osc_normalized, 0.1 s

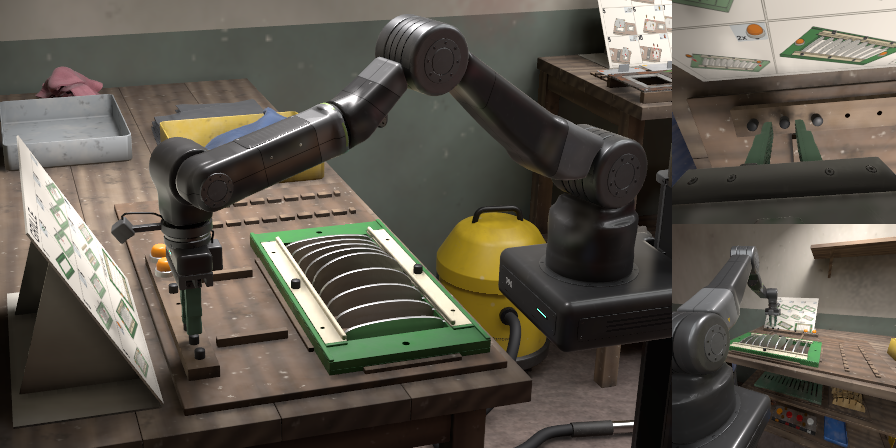R 759 135 927, -1 0 -100, 1 -100 0, 27. Base. Camera 968 1551 1625, -26 -89 -36, -96 28 0

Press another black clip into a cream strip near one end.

[0.000, 0.000, 0.000, 0.000, 0.000, 0.000, 0.51, 0.000, 0.000, 0.000]
